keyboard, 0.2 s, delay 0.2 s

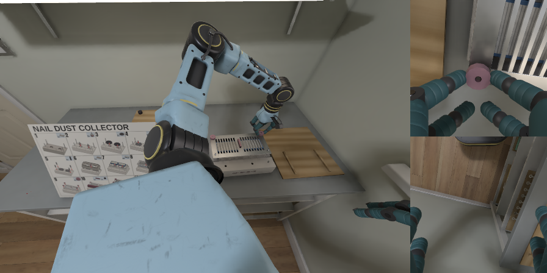R 347 303 8, 0 100 0, -30 0 95, 112, tips 19 -66 131, 19 66 131, -19 66 131, -19 -66 131. L 261 474 458, -2 100 9, -97 0 -24, 20, tips 19 18 131, 19 -19 131, -19 -12 129, -19 10 129. Base. Head 72 49. Camera 577, 0 75 66, 100 0 0

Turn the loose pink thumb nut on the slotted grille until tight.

L> d7 s5 e25 x15
